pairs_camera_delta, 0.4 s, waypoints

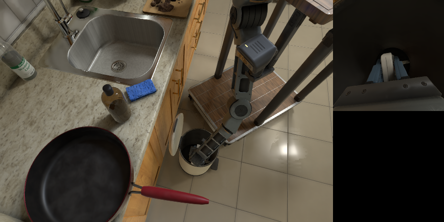R 209 250 1288, 18 -5 98, 96 22 -17, 32. Camera 1534, -5 -46 -89

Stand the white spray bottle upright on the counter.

position x=-2 y=-15 z=-33 rotation rx=+0.1 ry=-0.1 rz=+0.0 grip=-31
